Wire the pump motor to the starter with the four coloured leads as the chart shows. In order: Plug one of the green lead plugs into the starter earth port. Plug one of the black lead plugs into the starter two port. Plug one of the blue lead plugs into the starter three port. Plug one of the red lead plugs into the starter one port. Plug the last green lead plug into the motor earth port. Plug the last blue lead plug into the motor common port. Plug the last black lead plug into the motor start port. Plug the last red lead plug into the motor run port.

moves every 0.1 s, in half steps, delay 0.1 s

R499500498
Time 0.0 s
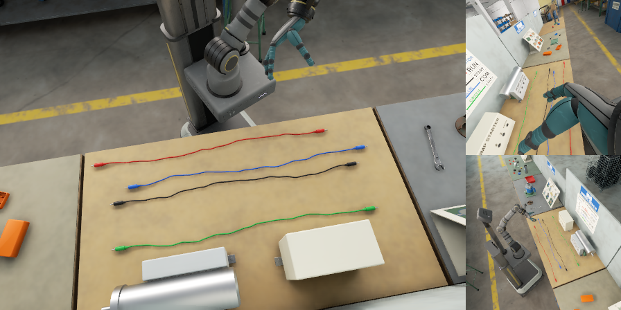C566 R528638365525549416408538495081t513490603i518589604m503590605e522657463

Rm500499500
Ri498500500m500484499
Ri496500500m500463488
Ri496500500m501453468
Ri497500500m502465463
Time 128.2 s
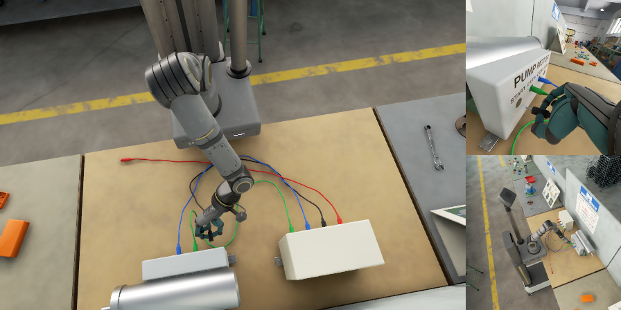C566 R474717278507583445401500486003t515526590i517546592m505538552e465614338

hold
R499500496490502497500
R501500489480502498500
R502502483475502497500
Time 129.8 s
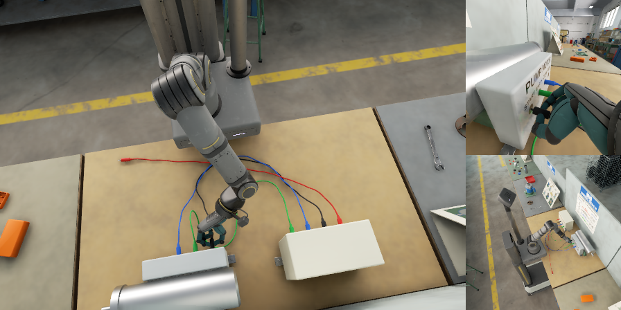C566 R475717271505574433400500493003t514527589i516546591m505538552e467618333

R507500474
Rt503518489i505480484
R507498479m500500501
R503498495
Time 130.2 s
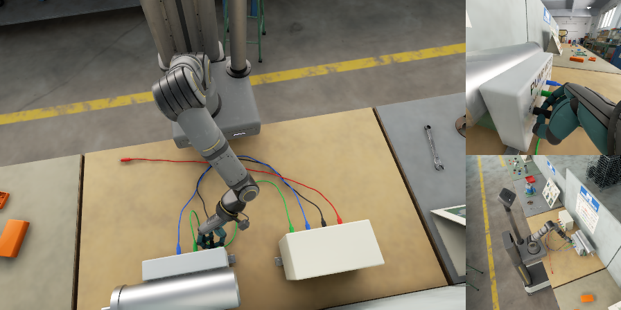C566 R475717270504574433400500494002t513527589i516547591m505538552e468619333

R500500503
R499500506
R499500506
hold
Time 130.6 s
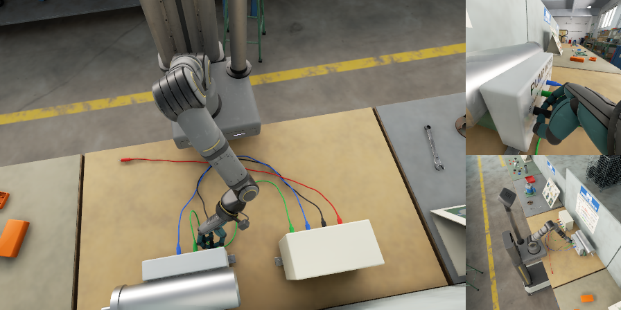C566 R475717270504574433400500494002t513528590i516546591m505538553e468619333

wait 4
R502500499t502510495i503488493
R499500496t499500500i500499500
R501500494t500499500i500501500
R499498496t500498500i500501500
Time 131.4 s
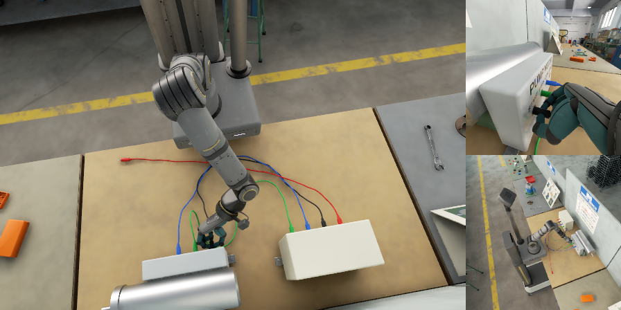C566 R475717270504574433400500494003t513527590i515548592m505538553e468619333

R497480502t501497500i500501499e489488511
R490456513500504500500t501497500i500502500
R473434534500514500500t500495500i499507499m500499503
R458424556498526501500t500498501m500500505
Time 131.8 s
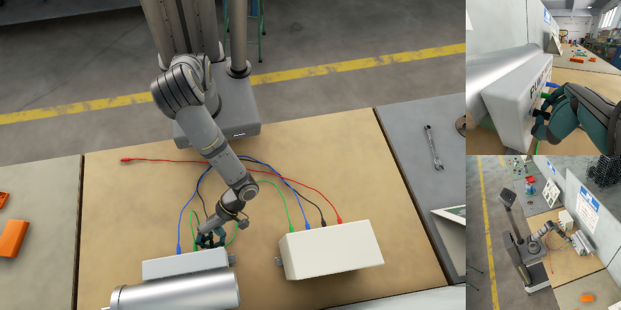C566 R474712272503574433400500496009t514523590i515551592m505538554e466615337

R440430575497536502500t500500501i499504500m500500505
R428444587495544504500t500499500i499504500m500500505
R422460592495550504500t500496500i499505500m500499504
R421474593498552504500m500499504
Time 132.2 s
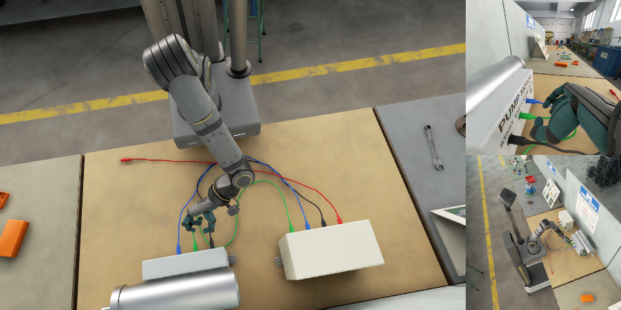C566 R465702283490573432401499514013t514521590i514557591m505537559e465606348

R419484591498552504500
R419490591498552504500i500501500
R420498589495552504500
R423502586495552504500
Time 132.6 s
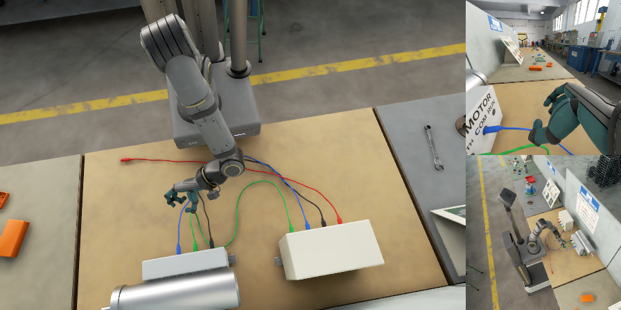C566 R451699298469571437409498542018t514518591i514560591m505536562e464603353

R424510585497550505500
R426512581498550504500
R428520580498550504500
R429524574497550502500
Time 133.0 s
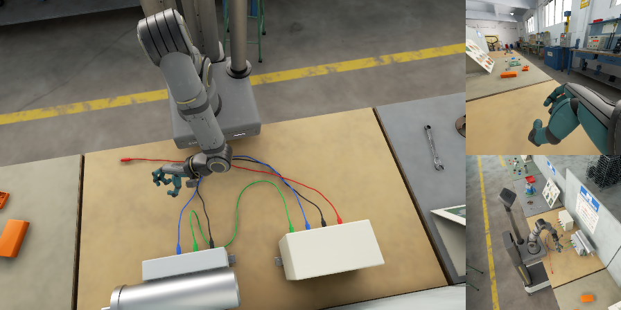C566 R437700312451569447425498566018t514518591i514560591m505536562e462603354

R429532574495550504500
R430536576495550504500
R428542580495550504500e458524467
R426544584497550502500
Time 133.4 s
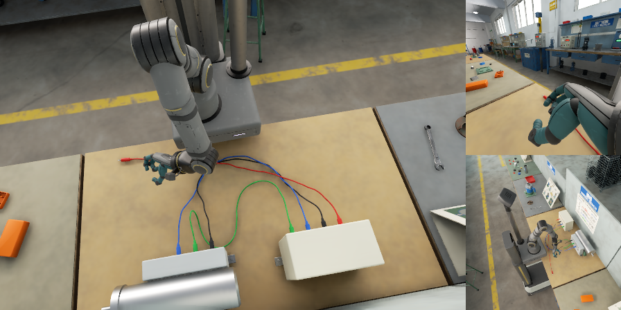C566 R425706325437567461446499584018t514518591i514560591m505536562e457606349

R426548584497546502500
R429548581497542502500
R438546574500532503500
R448542564498524501500
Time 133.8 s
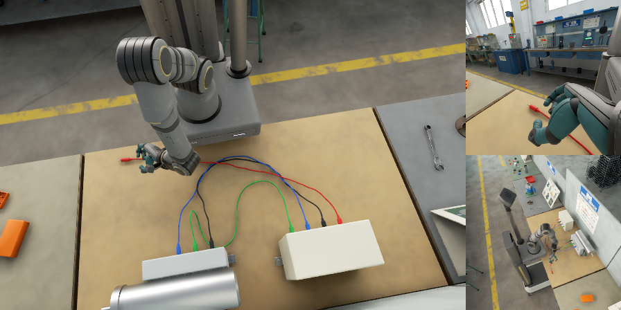C566 R411714341427565479472500596018t514518591i514560591m505536562e449611344

R458536551500514500500
R470528539500508500500
R481518525500504500500
hold
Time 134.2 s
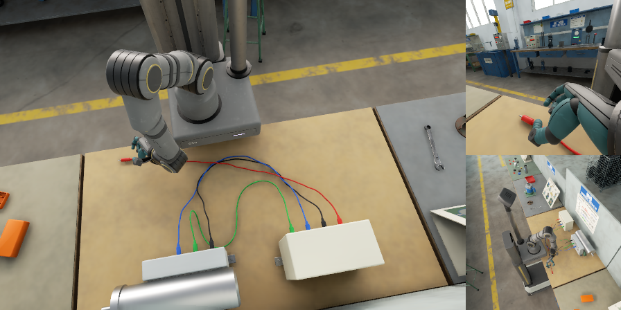C566 R405719348425565484479500598018t514518591i514560591m505536562e445614341

hold
hold
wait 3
R477514493
R454530490
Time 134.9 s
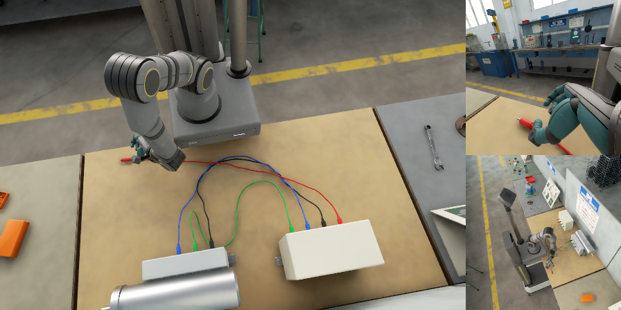C566 R405720349425564484479500598018t514518591i514560591m505536562e444615341

R443546489
R450552488t500503500i500497500
R468548492t501505500i501495500
R482542496
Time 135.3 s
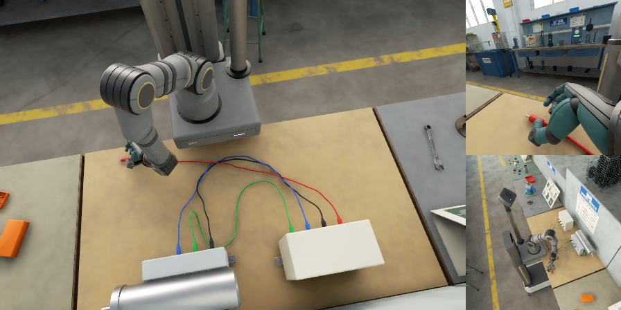C566 R396727347425565484479500598016t514519591i514559591m505536562e439623336

R493526498i501495500
Rt500502500i500495500
R500504500500500500500t499498500i500495500
Rt499497500i500495500
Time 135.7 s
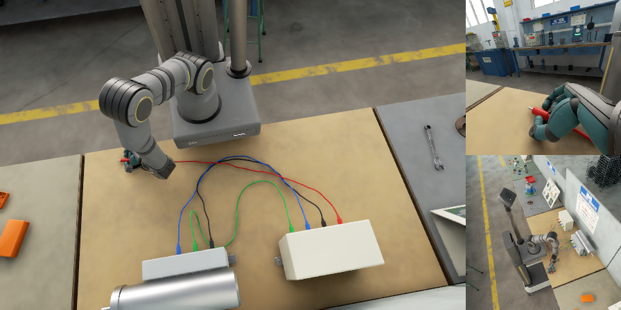C566 R395731347425564484479500598009t515523591i515552591m505536562e438626334

Ri501495501
R500502497
Rt499498500i500495500
Ri500495499
